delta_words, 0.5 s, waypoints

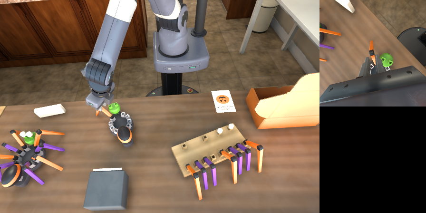R -276 571 436, -32 94 15, 43 0 90, 17. Base. Camera 687, -6 80 59, 100 7 0

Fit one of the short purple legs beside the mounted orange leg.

R right 94 up 11 near 57 tipnear 8 ccw 36 tipright 6 open 4
